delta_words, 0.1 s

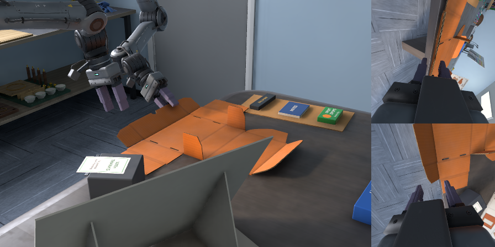R -216 515 1231, 27 96 -9, 77 -27 -58, 56. L -63 600 1416, 62 53 -58, 42 -85 -32, 32. Base. Camera 631, -1 42 91, 100 3 0

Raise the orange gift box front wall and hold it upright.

R right 0 L right 0 close 32 B500500500
